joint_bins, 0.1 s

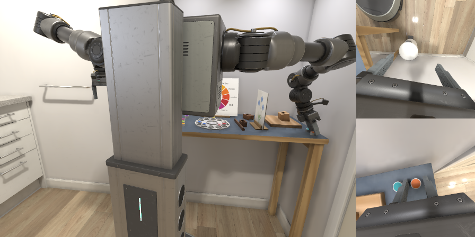R joints 96 57 -125 83 -68 -21 16, 514 -623 843, 10 -47 -88, -98 -20 0, 38. L joints -13 111 3 122 -69 12 127, 343 532 974, 0 0 -100, 0 100 0, 110. Torso joints 720. Base. Camera -554 -239 1170, 91 30 -28, 32 -95 0

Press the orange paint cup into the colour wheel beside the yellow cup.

128 128 128 128 128 128 128 32 128 128 128 128 128 128 128 255 128 128 128 128
